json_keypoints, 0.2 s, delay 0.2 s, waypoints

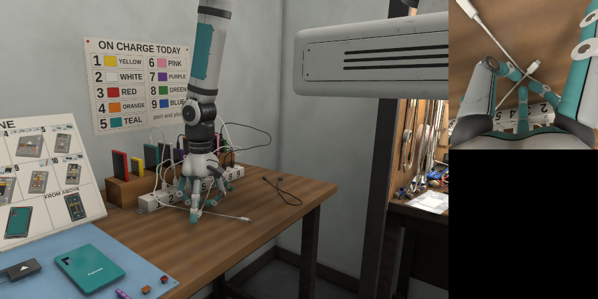R 521 39 22, 0 0 -100, 95 31 0, 20, tips 0 -18 133, 113 -37 129, 10 15 133, -11 14 133, -112 -36 130. Base. Camera -31 560 354, 65 -72 -23, -74 -67 -1
{"arm": {"points": [521.1, 39.2, 142.1, 501.6, 32.6, 22.2, 539.8, 45.1, 22.0], "thumb": [0.0, -18.5, 132.6], "index": [112.7, -36.7, 129.2], "middle": [10.5, 14.7, 132.6], "ring": [-10.6, 14.3, 132.6], "little": [-111.8, -36.1, 130.3]}, "base": [0.0, 0.0, 0.000]}

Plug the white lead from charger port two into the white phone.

{"arm": {"points": [520.8, 39.2, 124.5, 501.5, 32.9, 4.6, 539.8, 45.1, 4.5], "thumb": [0.0, -18.4, 132.6], "index": [112.9, -37.2, 129.0], "middle": [10.1, 14.9, 132.5], "ring": [-10.6, 14.3, 132.2], "little": [-112.3, -36.2, 129.9]}, "base": [-0.2, -0.4, 0.000]}
